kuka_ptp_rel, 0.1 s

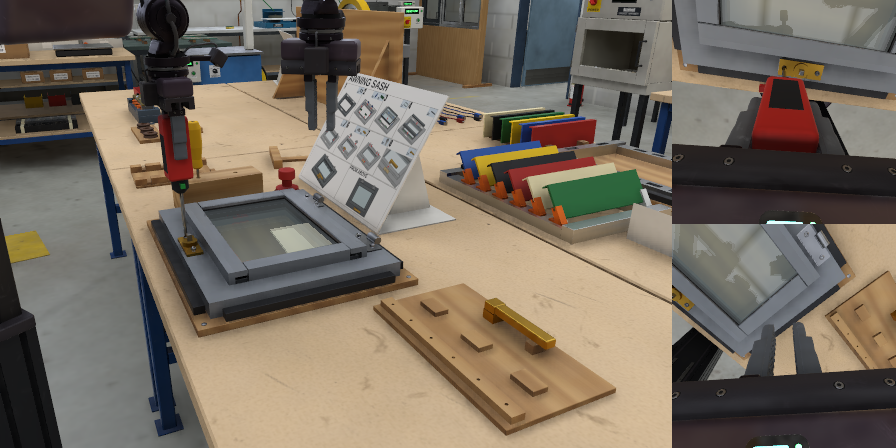R joints 107 65 -115 132 -77 -2 -50, 348 -243 267, 0 1 -100, 42 -91 0, 17. L joints 96 6 -114 123 -67 -7 -2, 264 0 207, 0 0 -100, -44 -90 0, 42. Torso joints 929. Base. Camera -361 -764 452, 76 53 -37, 57 -82 0

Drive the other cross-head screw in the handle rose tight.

R: PTP_REL {A1 0.00, A2 0.03, A3 -0.01, A4 0.06, A5 0.00, A6 -0.04, A7 0.03}
L: PTP_REL {A1 0.63, A2 0.10, A3 0.86, A4 0.59, A5 -0.54, A6 0.78, A7 0.61}
L: GRIP(32.0)
